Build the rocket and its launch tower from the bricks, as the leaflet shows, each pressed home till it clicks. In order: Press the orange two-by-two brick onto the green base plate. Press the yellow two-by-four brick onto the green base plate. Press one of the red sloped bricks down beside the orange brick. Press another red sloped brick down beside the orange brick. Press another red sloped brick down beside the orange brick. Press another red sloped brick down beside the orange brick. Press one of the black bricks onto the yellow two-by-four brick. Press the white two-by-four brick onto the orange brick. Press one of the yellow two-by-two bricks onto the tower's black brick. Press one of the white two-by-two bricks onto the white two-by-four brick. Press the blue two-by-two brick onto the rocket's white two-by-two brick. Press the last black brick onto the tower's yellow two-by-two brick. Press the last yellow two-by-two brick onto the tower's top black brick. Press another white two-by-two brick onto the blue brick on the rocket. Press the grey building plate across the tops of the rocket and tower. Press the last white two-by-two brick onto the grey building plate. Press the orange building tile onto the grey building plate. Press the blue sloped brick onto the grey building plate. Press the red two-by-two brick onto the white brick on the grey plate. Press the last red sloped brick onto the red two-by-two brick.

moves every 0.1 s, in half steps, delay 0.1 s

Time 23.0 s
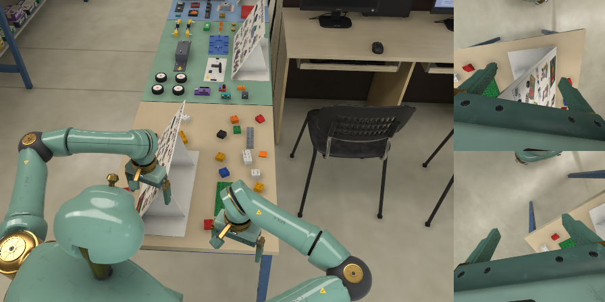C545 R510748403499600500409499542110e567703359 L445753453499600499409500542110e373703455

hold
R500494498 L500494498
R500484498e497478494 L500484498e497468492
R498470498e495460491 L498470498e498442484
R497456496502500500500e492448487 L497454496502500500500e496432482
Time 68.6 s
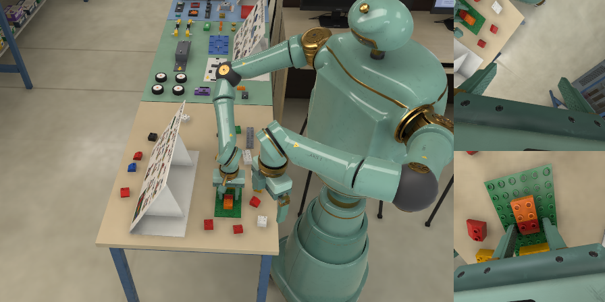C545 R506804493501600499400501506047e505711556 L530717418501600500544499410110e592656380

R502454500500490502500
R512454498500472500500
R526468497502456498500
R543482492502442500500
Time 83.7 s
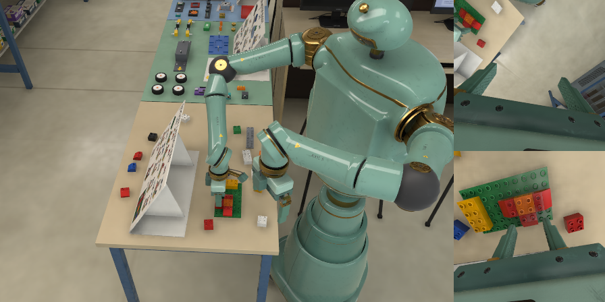C545 R497796485500600499494499400047e500698544 L531717418501600500546500411110e593656381

R501500508500504500500 B499495511
R501500508500506500500 B499494513
R501500510500506500500 B499493514
R502500512500506500500 B499492515
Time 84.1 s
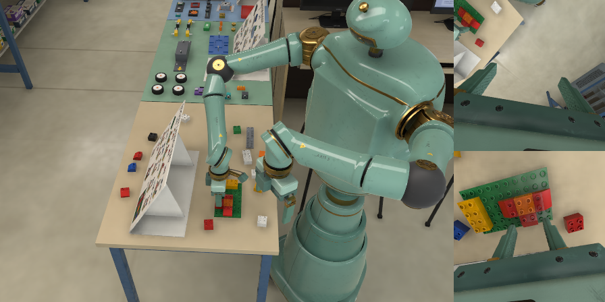C545 R497796485500600499494499400047e498698544 L533717417501600500549500413110e596656382

R502500514500506500500 B499492517
R502498514500508500500 B499491518
R502498512500508500500 B498491519
R502498514500508500500 B498490520
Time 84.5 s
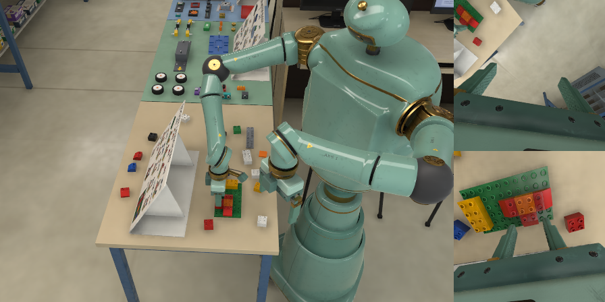C545 R497796485500600499494499400047e495698544 L537717416501600500553500415110e601656385

R504500516500508500500 B498490521
R502500516500510500500 B498489523
R502500516500510500500 B498489524
R502498516500510500500 B499488523
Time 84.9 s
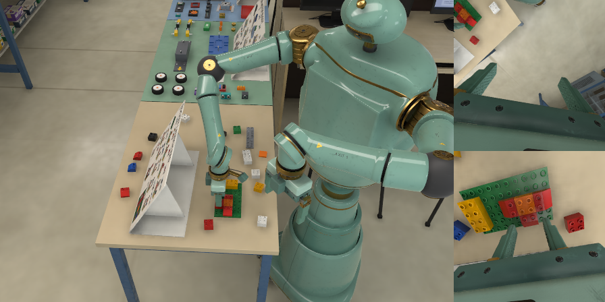C545 R497796485500600499493499400047e491698544 L541717416501600500558500419110e607656389

R502500518500510500500 B499488523
R502500518500510500500 B498488525
R504500518500510500500 B498488525
R504498518500510500500 B498488525
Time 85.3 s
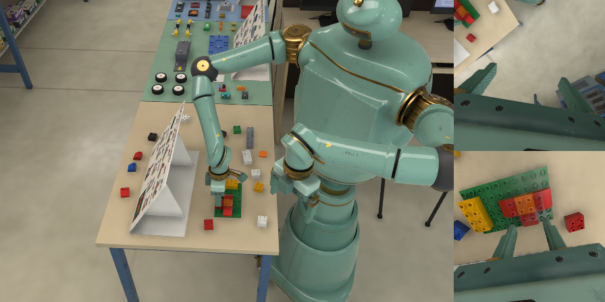C545 R497796485500600499493499400047e486698543 L545717416501600500564499423110e613656393

R502498518500510500500 B498488525
R500500518500510500500 B498488525
R502500518500510500500 B498488525
R504500516500510500500 B498488525
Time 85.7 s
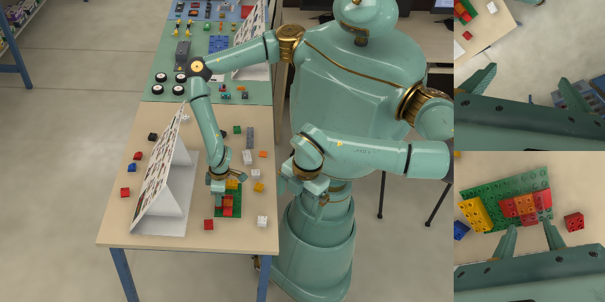C545 R497796486500600499493499400047e480698542 L550717416501600500570500428110e619656398

R502498516500510500500 B498488524
R502498516500508500500 B498488523
R502500516500508500500 B498489522
R502500516500510500500 B498490522
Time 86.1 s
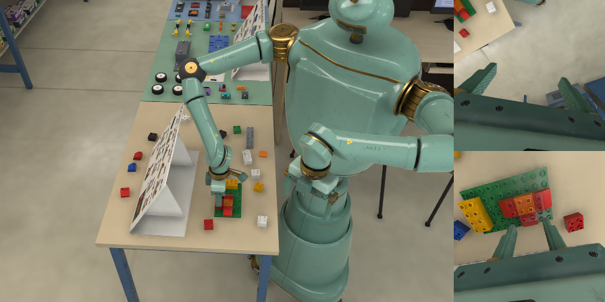C545 R497796485500600499494499400047e476698540 L555717417501600500574500433110e625656404

R504498516500510500500 B499490521
R504498514500508500500 B499490520
R500500512500506500500 B498491518
R502500512500506500500 B498492517
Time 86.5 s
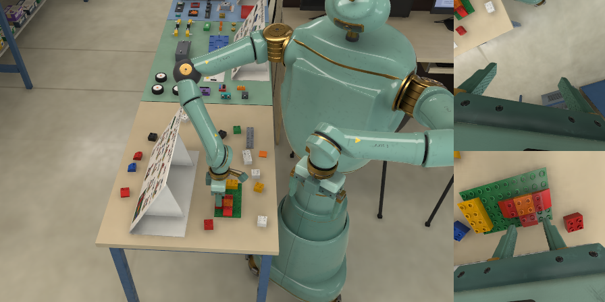C545 R497796485500600499493499400047e471698538 L559717417501600500578500438110e630656409

R504500512500506500500 B499492516
R501500510500506500500 B499493515
R499500510500506500500 B499494513
R501498510 B499494511
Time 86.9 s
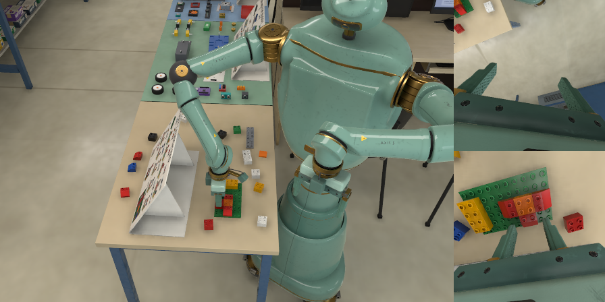C545 R497796485500600499493499400047e468698537 L562717418501600500581500442110e633656413

R503498508500504500500 B499495510
R501500506 B499496509
R501500504500504500500 B500497507
B500498505
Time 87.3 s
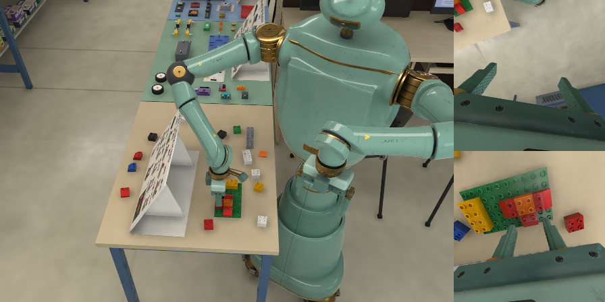C545 R497796485500600499493499400047e466698536 L564717418501600500583500444110e636656416

hold
R502498502
hold
hold
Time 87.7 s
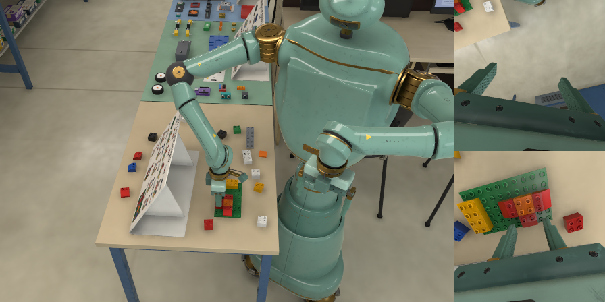C545 R498796485500600499493499400047e466698535 L564717418501600500583500444110e636656417

hold
R498470502500512500500
R493440507500526500500
R483416512500538500500
R476404519500546500500
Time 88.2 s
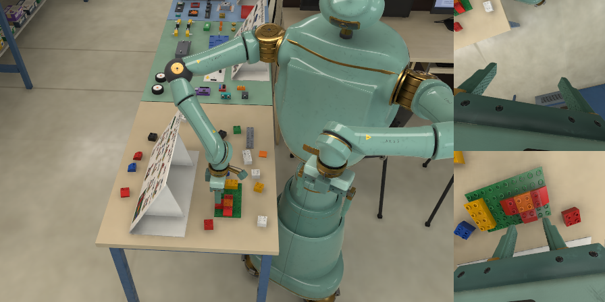C545 R497790486500600499484499401047e464695538 L564717418501600500583500444110e636656416

R471398524500550500500
R467396525500550500500
R469398524502548500500
R469396524502550500500
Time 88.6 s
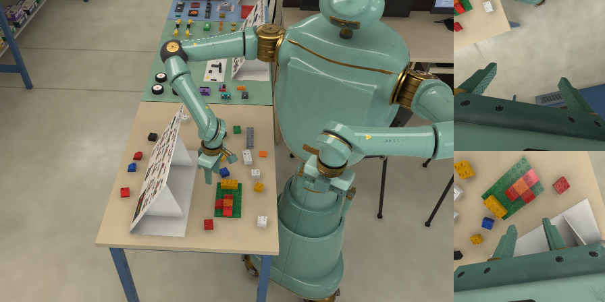C545 R491769490500600498452498412047e461685550 L564717418501600500583500444110e636656416

R469398524502550500500
R465398527502550500500
R462402529502554500500
R456406534502560500500
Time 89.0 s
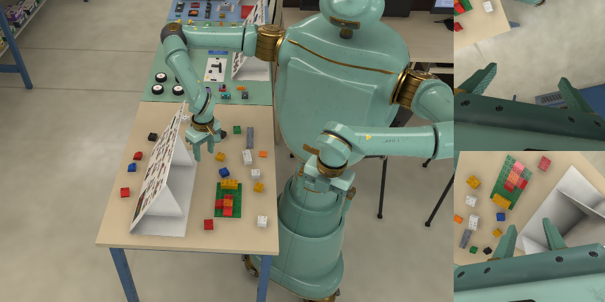C545 R484747495500600499424499435047e461677563 L564717418501600500583500444110e636656416

R441428544502564500500
R429452554502568500500
R418474564502566502500
R412492568502562502500
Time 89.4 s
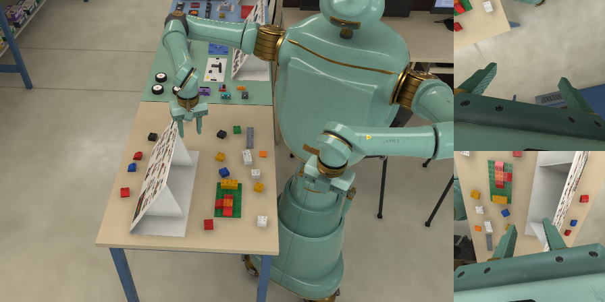C545 R472732504500600499403500475047e463675577 L565717418501600500583500444110e636656416

R410498569502558500500
R412502566502556500500
R412510566502560502500
R416524566500562502500
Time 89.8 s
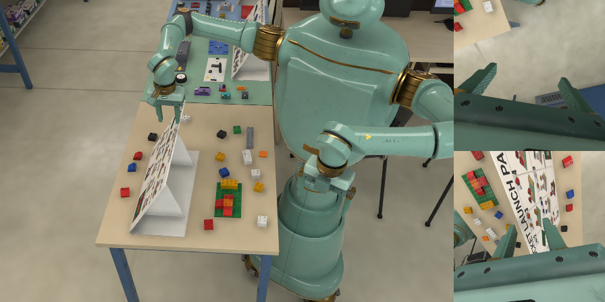C545 R453731518500600500402500518047e467679589 L564717418501600500583500444110e636656416

R423546561500564502500
R433566555502564502500
R444582546502560502500
R451590539500554502500
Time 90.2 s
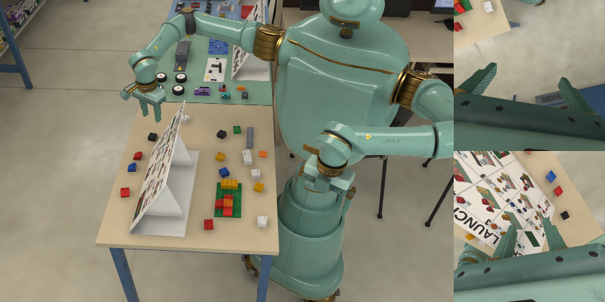C545 R437740530500600500420500560047e470681595 L564716418501600500583500444110e636656416

R456596536500552502500
R458596534500550502500
R458598534500550502500
R458598534500550502500e481508464
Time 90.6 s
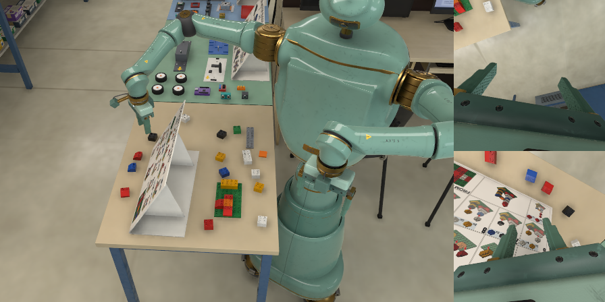C545 R427760537501600500449500586047e469683592 L564716418501600500583500444110e636656416

R460596534500550502500
R458594532501550504500
R464594531501548504500
R467588527499544504500
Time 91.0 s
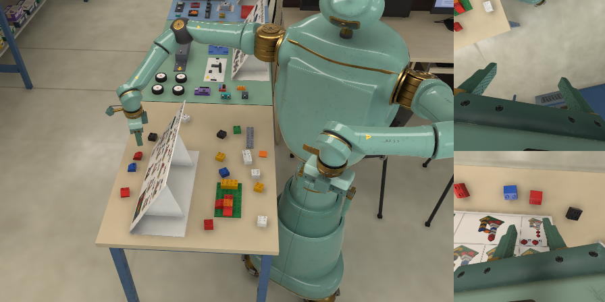C545 R419780544501600501483500599047e465686583 L564717418501600500583499444110e636656416

R478574519498536502500
R489556510500526502500
R496532503500514502500
R500512500
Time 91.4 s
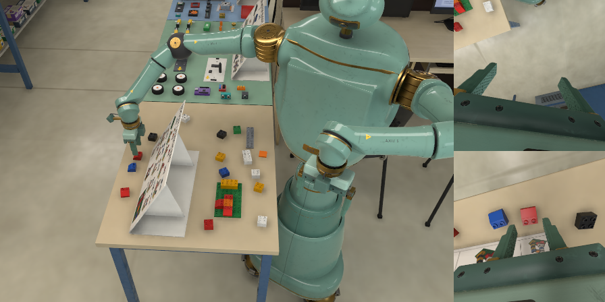C545 R414796548501600500510500600047e463695573 L564717418501600500583499444110e636656416

hold
hold
R498510502
R496520503500502500500
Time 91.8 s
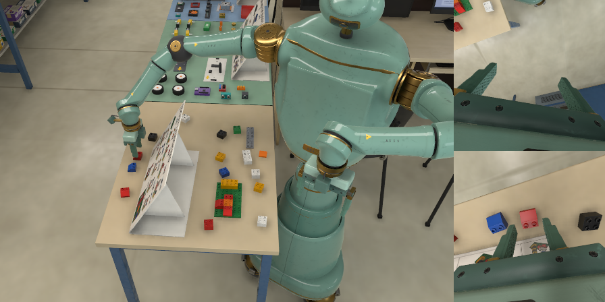C545 R414798548500600500512500599047e463696572 L564716418501600500583499444110e636656416

R496524503
R498522502
R500518500
R500514500
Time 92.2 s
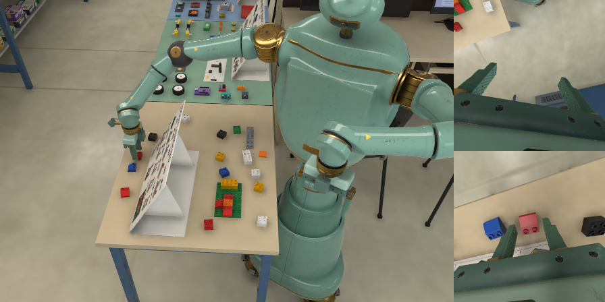C545 R413802548500600500512500599047e464700569 L564717418501600500583499444110e636656416

R500508500
R500502500500500502473
hold
hold
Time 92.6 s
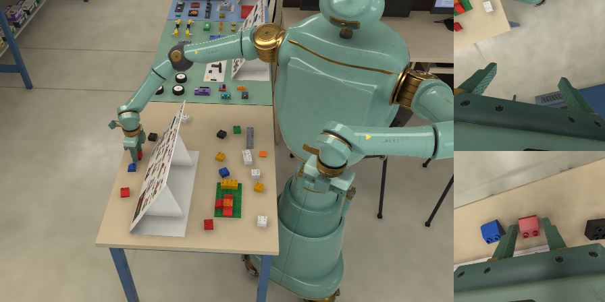C545 R413805548500600500512500599039e464702568 L564717418501600500583499444110e636656416

hold
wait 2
R500496500500498500500
R502474500500490500500
R506448497500478500500
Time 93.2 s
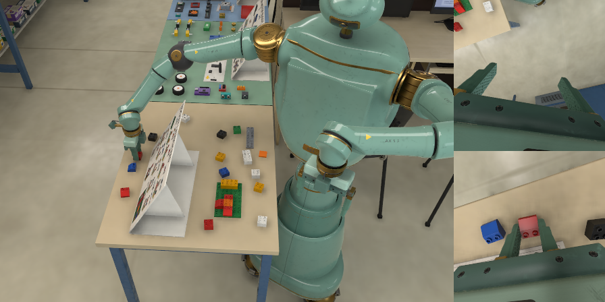C545 R413804548499600500512500599031e464701568 L564717418501600500583499444110e636656416

R517424492500466498500
R528408484500456498500
R536398479500450498500
R539398477500450498500
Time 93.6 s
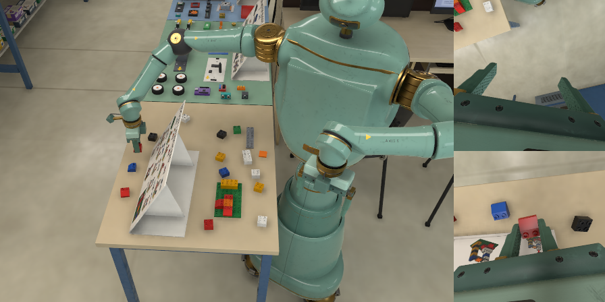C545 R416789546499600500488500599031e464690579 L564717418501600500583499444110e636656416

R543396474502450498500
R546396470502452498500
R546398470502454498500
R547400472500454498500
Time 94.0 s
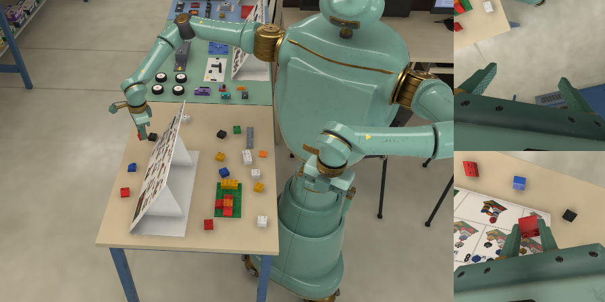C545 R425767540499600500454500589031e468684592 L564717418501600500583499444110e636656416

R547400472499452496500
R546400470501452496500
R550402467502450498500
R558408464502448498500
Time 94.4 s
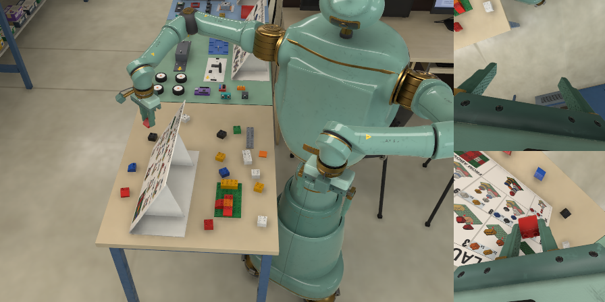C545 R435746534499600499426500567031e471682597 L564717418501600500583499444110e636656416

R571424456502442498500
R582446447502438498500
R591470441502438498500
R597488439499442496500
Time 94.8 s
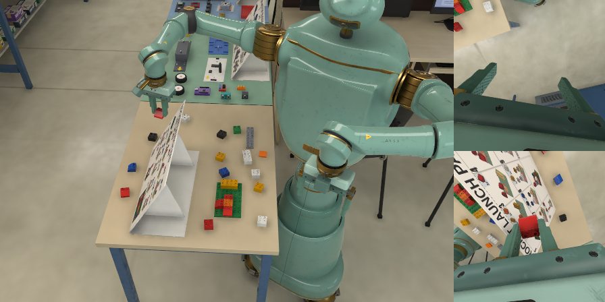C545 R449730526498600500405499532031e470680595 L564717418501600500583499444110e636656416

R599500438499444496500e477484453 Le500502500
R597508439500444498500e476482443
R593526441500442498500e475486437
R590550446500442498500e477492431
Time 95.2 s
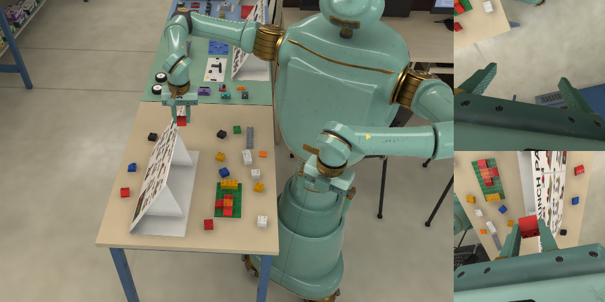C545 R469730513499600500400499490031e466677585 L564716418501600500583499444110e636656416

R578570453500444498500
R567582461499446496500
R562590463499448496500
R562592463500448498500
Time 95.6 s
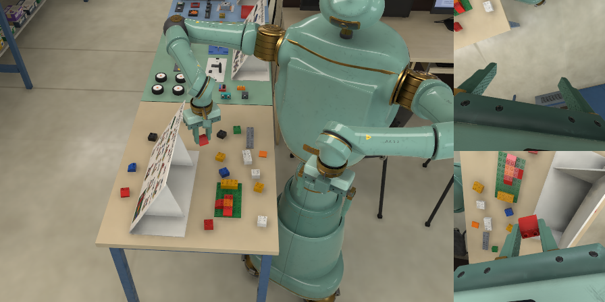C545 R485743503499600500412499452031e462678570 L564717418501600500583499444110e636656416

R560592464500448498500
R560592464498448498500
R560594466498448498500
R562594465500448498500
